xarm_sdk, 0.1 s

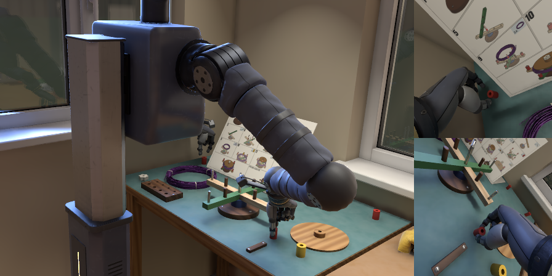R 357 -172 33, 0 0 -100, 86 51 0, 7, tips 15 30 124, 15 60 125, 7 44 66, -9 40 58, -21 40 53. L 608 451 59, -2 14 -99, -99 -14 0, 19, tips 15 -23 125, 15 -71 126, 6 -43 75, -10 -40 66, -21 -39 59. Base. Camera -588 -953 658, 63 73 -28, 76 -64 4
right.set_servo_cartesian([356.5, -172.0, 33.2, 179.9, -0.2, 120.4])
right.set_gripper_position(63)
right.move_thumb(15.5, 29.9, 124.2)
right.move_index(15.5, 60.2, 125.5)
right.move_middle(6.6, 43.7, 65.8)
right.move_ring(-9.4, 39.9, 58.3)
right.move_little(-21.1, 40.2, 52.9)
left.set_servo_cartesian([607.6, 450.7, 58.8, -179.9, 8.1, -82.2])
left.set_gripper_position(167)
left.move_thumb(15.3, -23.1, 124.7)
left.move_index(15.4, -70.6, 125.6)
left.move_middle(5.9, -43.2, 74.7)
left.move_ring(-9.7, -40.0, 66.1)
left.move_little(-21.2, -39.3, 59.5)
base.move(0.0, 0.0, 0.0)

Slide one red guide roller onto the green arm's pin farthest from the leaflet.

right.set_servo_cartesian([352.9, -163.9, 52.1, 179.9, -0.2, 121.9])
right.set_gripper_position(0)
right.move_thumb(16.3, 41.0, 121.4)
right.move_index(17.1, 48.5, 121.4)
right.move_middle(6.6, 43.7, 63.1)
right.move_ring(-10.4, 40.9, 56.5)
right.move_little(-21.1, 41.1, 51.2)
left.set_servo_cartesian([607.5, 450.7, 58.8, -179.9, 8.2, -82.3])
left.move_thumb(15.5, -23.0, 124.7)
left.move_index(15.2, -70.4, 125.3)
left.move_middle(5.8, -43.1, 74.7)
left.move_ring(-9.8, -40.0, 65.4)
left.move_little(-20.9, -39.3, 59.5)
